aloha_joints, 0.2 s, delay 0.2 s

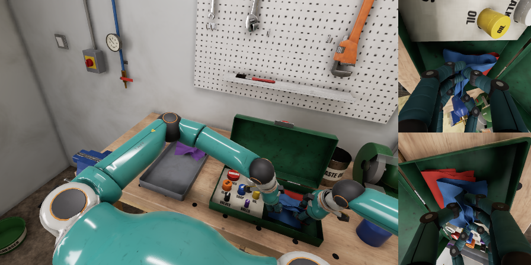R joints 106 112 -90 137 86 -51 -119, 421 -310 62, 41 19 -89, -91 19 -38, 0, tips 0 -6 143, 12 7 145, -12 8 145. L joints 123 17 -84 95 -109 62 112, 426 -232 63, 36 -39 -85, 93 7 36, 0, tips 0 5 143, 12 -6 145, -12 -6 145. Torso joints 427. Base. Camera -125 -86 665, 80 22 -55, 30 -95 5
[2.147, 0.290, -1.475, 1.653, -1.900, 1.088, 1.957, 0.00, 0.000, 0.005, 0.143, 0.012, -0.006, 0.145, -0.012, -0.006, 0.145, 1.847, 1.956, -1.575, 2.396, 1.495, -0.883, -2.069, 0.00, 0.000, -0.006, 0.143, 0.012, 0.007, 0.145, -0.012, 0.008, 0.145, 0.427, 0.000, 0.000, 0.000]

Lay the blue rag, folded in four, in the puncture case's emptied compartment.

[2.144, 0.277, -1.493, 1.684, -1.937, 1.102, 2.003, 0.00, 0.000, -0.010, 0.134, 0.012, 0.007, 0.139, -0.012, 0.006, 0.139, 1.821, 1.972, -1.588, 2.441, 1.432, -0.854, -2.022, 0.00, 0.000, 0.009, 0.135, 0.012, -0.005, 0.139, -0.012, -0.004, 0.140, 0.427, 0.000, 0.000, 0.000]
